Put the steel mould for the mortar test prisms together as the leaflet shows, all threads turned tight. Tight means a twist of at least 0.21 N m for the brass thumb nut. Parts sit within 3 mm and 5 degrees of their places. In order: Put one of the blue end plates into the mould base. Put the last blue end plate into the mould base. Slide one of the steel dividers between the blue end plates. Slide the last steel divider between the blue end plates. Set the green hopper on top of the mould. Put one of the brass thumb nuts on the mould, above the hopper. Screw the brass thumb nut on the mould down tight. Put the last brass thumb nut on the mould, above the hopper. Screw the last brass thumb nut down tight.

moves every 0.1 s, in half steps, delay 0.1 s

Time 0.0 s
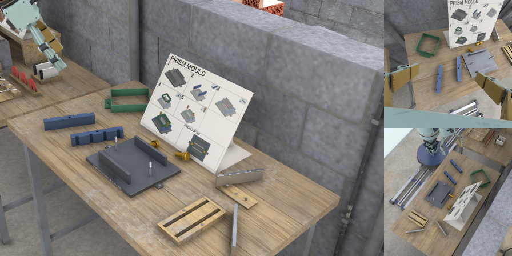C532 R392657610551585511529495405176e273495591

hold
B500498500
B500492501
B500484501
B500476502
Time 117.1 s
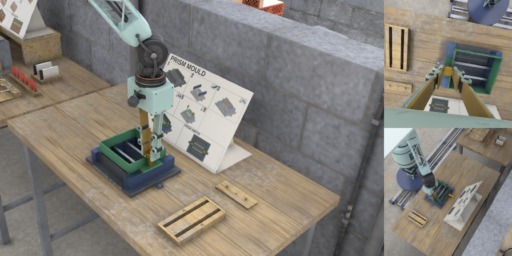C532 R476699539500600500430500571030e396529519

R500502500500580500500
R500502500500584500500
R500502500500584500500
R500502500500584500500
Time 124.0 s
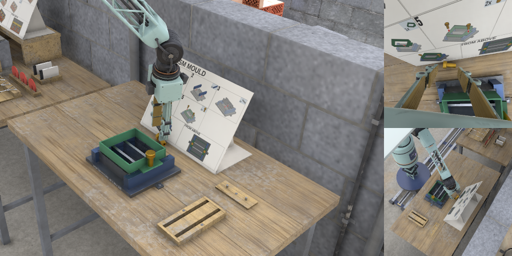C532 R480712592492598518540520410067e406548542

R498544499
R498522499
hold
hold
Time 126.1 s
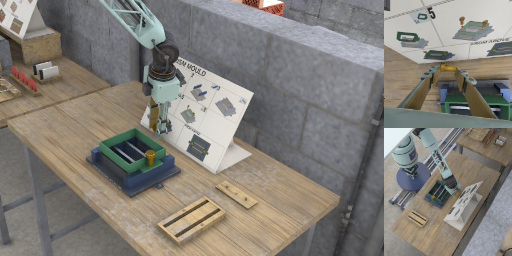C532 R475711597492598518548520415049e405548545

R424478583498434499500
R424488589499428502500
R426492592499426502500
R431498593499426502500
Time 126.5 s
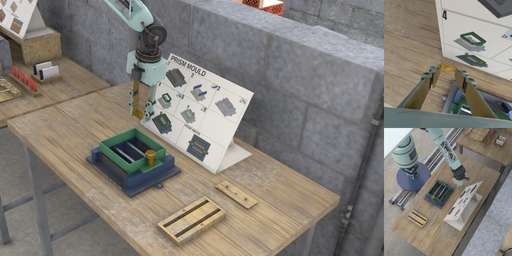C532 R459707614487599511583517447049e396545557

R436504592501428502500
R442522584501434502500
R453538568501444504500
R472550542501466504500
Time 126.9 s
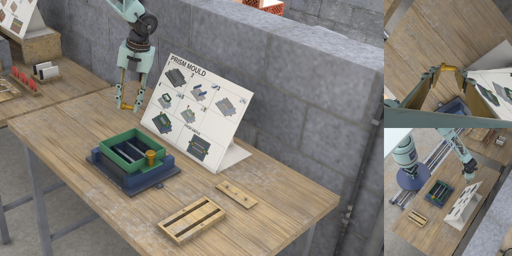C532 R445710633482598501598518494049e390550573

R490546516501486504500
R498536501
R501528498504502501516
R501516498
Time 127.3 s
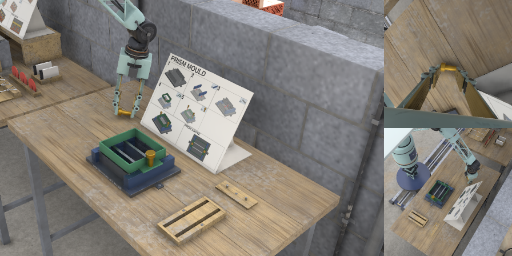C532 R443719636480598498598520505049e392558580

hold
hold
hold
hold
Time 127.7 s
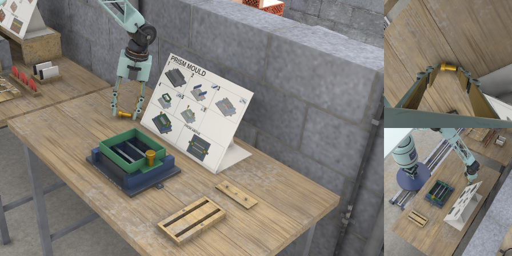C532 R443720636480598499598520505065e392558580

hold
hold
hold
hold
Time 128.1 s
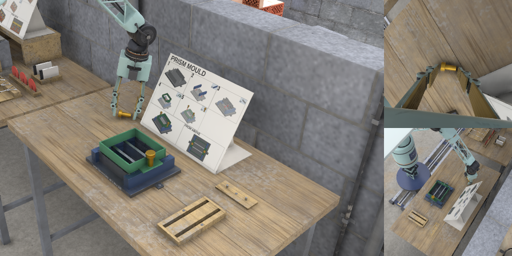C532 R443720636480598499598520504065e392558580

R500476500
R500450500500500500491
R494428500501498498500
R487428503500496494500
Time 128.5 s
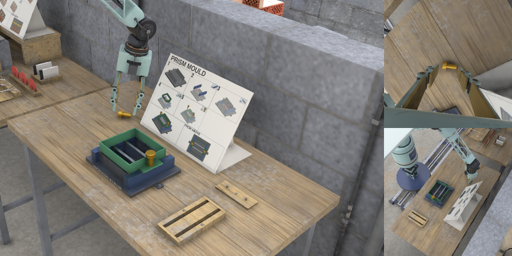C532 R443713636481598500598519505065e391555578

R484448504490482485500
R489474501478468473500
R491498504471460469500
R491498502468456466500
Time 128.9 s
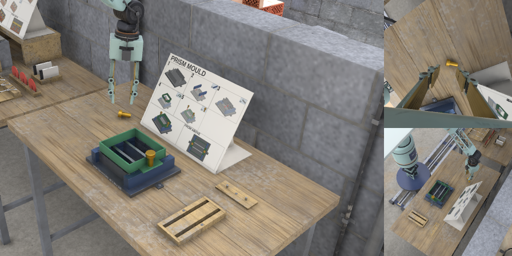C532 R440704637494599490598508519056e381546579

R493498502468454464500
R491502504468452464500
R491500504470450465500
R490502506470446465500
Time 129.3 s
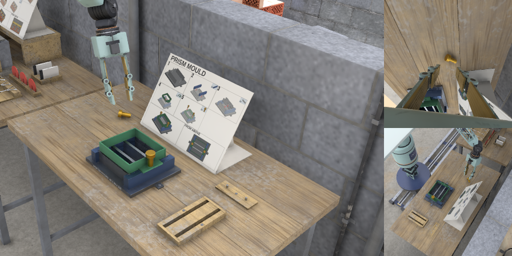C532 R438704637524593473586493550056e367545590

R490502506472444466500
R490504506473444468500
R493506504476444473500
R493510504477442477500
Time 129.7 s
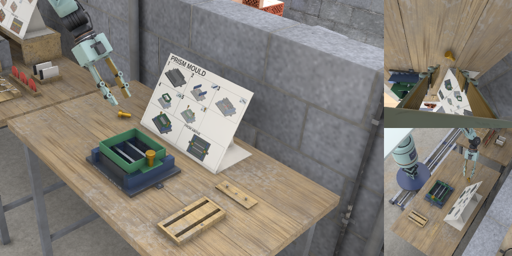C532 R437704637555579473557489581056e354544598

R493510504480444482500
R495512505483446485500
R497512503488450491500
R497512503491452495500
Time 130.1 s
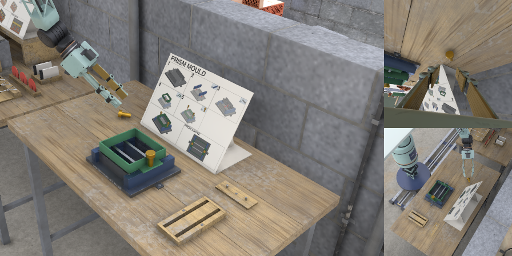C532 R436706638572568489519496598056e349543601

R498514501492462498500
R498520499496476499500
R500518500
hold
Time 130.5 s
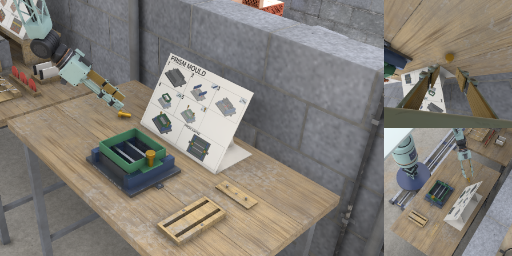C532 R435710638575567503496500600056e351543599

hold
R500524500
R500550500499502502500
R499558502500502500500
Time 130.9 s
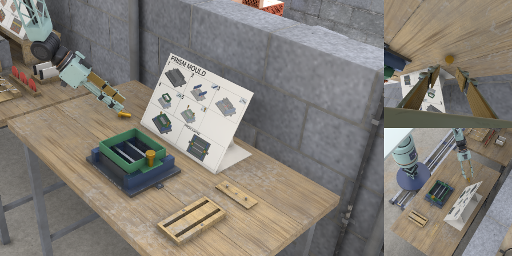C532 R435713638574567503496500600056e352544600

R500544500
R498524499
hold
hold
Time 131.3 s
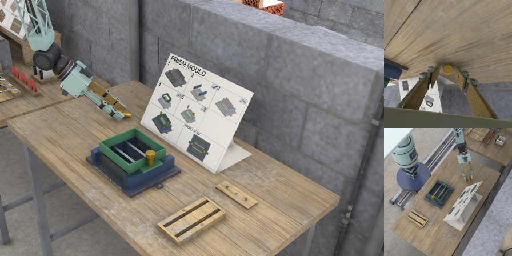C532 R435721639575567502497500600056e354552606

R500498500499500502460
R500500500499502502460
R500500500500500500460
R500500500500500500460
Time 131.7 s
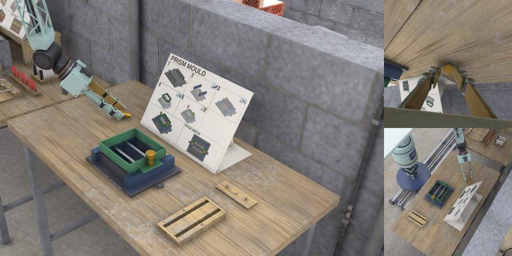C532 R435721639574567502498500600041e354552605

R500500500500500500466
hold
hold
hold
R501480498496496499500
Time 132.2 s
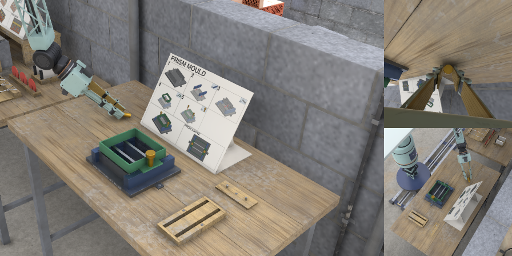C532 R435721639574567502497500600031e354552605

R501460498490492499500
R500448494477484500500
R501450488463476500500
R503454480456472501500
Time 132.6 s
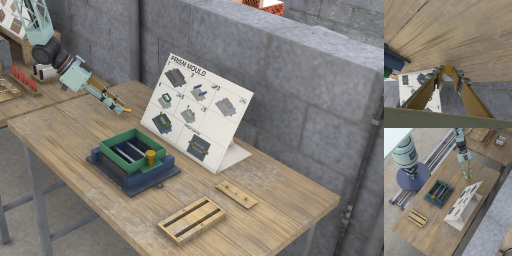C532 R435714638574567502490508599031e352546602

R501454471454472502500
R503460466453472504500
R503464459453474506500
R505470458454474508500
